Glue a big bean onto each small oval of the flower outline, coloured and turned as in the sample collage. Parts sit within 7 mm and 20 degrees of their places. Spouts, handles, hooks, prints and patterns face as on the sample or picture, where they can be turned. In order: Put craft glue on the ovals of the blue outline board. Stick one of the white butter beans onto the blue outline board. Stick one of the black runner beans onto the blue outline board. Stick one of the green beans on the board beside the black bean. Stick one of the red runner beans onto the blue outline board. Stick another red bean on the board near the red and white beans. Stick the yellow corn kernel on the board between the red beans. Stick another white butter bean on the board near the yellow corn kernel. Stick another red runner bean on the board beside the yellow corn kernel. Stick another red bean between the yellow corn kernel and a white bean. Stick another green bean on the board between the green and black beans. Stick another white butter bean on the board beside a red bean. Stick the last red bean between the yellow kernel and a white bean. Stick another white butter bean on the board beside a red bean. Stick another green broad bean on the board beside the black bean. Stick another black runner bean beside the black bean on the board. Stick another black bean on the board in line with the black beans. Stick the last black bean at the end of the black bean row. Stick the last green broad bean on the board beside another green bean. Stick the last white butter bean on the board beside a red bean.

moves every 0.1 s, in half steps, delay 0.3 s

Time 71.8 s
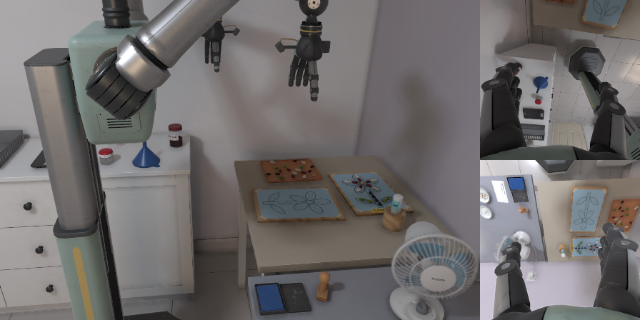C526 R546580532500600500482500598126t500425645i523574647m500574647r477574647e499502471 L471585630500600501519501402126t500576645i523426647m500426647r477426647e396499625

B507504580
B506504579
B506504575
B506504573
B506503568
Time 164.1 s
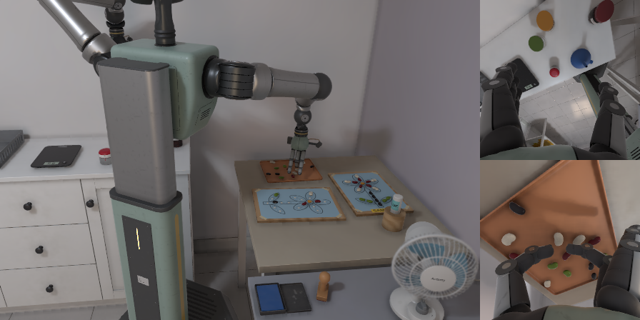C526 R566704649498600493470493405017t500481629i523600631m500517631r477598633e567597589 L369605676499600500591501458126t500576645i523426647m500426647r477426647e329519612

R500508497500502500500
R500518497
R500522497500502500500r500504496
R502522496
R500518497503502500500
R500512497
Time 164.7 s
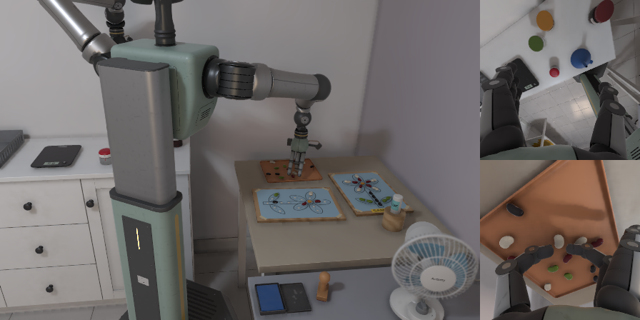C526 R566707649498600493469493405017t500481629i523600631m500517631r477597634e566598590 L369605676499600500591501458126t500576645i523426647m500426647r477426647e329519612

R500504497500500500500
Rr500504497
hold
Rt500502500i500503498m500498500r500505495
Rt500505500m500494499
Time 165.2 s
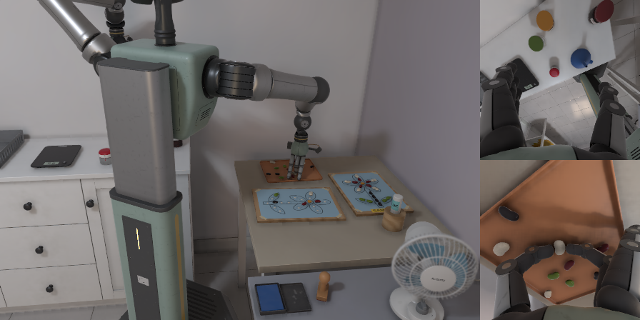C526 R567710649498600494469494405017t500482629i523600631m500516631r477597634e565600590 L369605676499600500591501458126t500576645i523426647m500426647r477426647e329519612

hold
Rt500504500m500495500
Rt500500499m500498498r500504497
Rt500501498i500495505m500495497r500501499
R500500497i500494505r500497502
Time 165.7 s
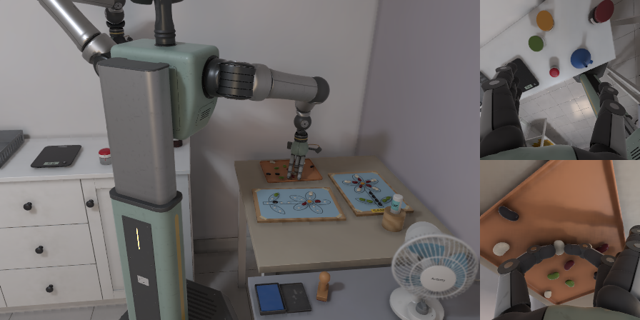C526 R567710648498600494469494405011t500484629i523602629m500514631r477598633e565600590 L369605676499600500591501458126t500576645i523426647m500426647r477426647e329519612

R500492497t500503499i500494505m500494498r500494505
R500480497t500503499i500494505m500495498r500494505
R498468491500502500500i500494505r500493505
R498464481t500503499i500493505r500496503e517474483
R495468463500504500500i500497502m500495497
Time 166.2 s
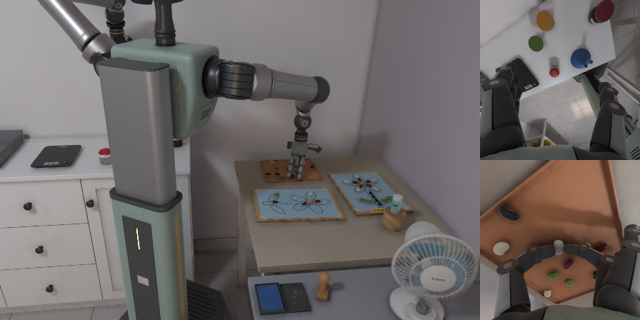C526 R567710648498600494469493405010t500484628i523597634m500512630r477596635e565600590 L369605676499600500591501458126t500576645i523426647m500426647r477426647e329519612

R492476442500506500500r500498501
R488486422500508500500i500498501r500499501
R487496408498510501500
R485502399498512501500i500496502r500498501
R483504400498512501500i500496502r500500499
